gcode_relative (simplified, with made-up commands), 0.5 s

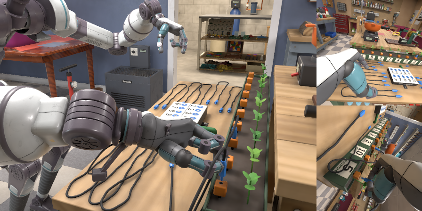R 1040 -422 131, 95 -16 -25, 15 99 -6, 0, tips 25 42 134, 27 68 136, 9 56 78. L 694 286 195, 17 -62 -77, -96 -27 0, 50, tips 22 -10 153, 21 -106 155, 9 -54 93. Base. Camera 1084 -857 409, -35 86 -37, 93 37 0

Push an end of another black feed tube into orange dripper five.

T1 G91 G1 X-0.8 Y-0.3 Z-9.2 A0.4 B0.1 C-0.5 S0.0
T2 G91 G1 X0.0 Y0.0 Z0.0 A0.0 B0.0 C0.0 S49.7
